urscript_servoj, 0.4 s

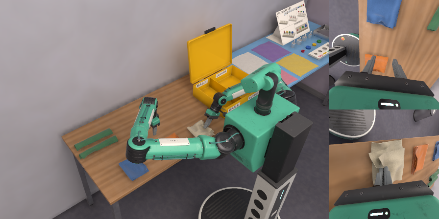R joints 68 44 -93 118 80 -49 66, 447 -42 28, -5 57 -82, -7 82 57, 3. L joints 117 65 -118 115 98 -81 -44, 511 348 194, 1 -1 -100, 100 -2 1, 50. Torso joints 620. Base. Camera -554 1061 1519, 59 -45 -67, -62 -79 -1
servoj([1.1788, 0.7619, -1.6250, 2.0564, 1.4049, -0.8493, 1.1434]) # right
rq_move(248) # right
servoj([2.0352, 1.1296, -2.0674, 2.0110, 1.7130, -1.4102, -0.7633]) # left
rq_move(138) # left
set_torso([0.620])
set_base([0.000, 0.000, 0.0000])

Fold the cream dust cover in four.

servoj([1.2066, 0.7465, -1.6500, 2.0601, 1.3962, -0.8662, 1.1791]) # right
rq_move(232) # right
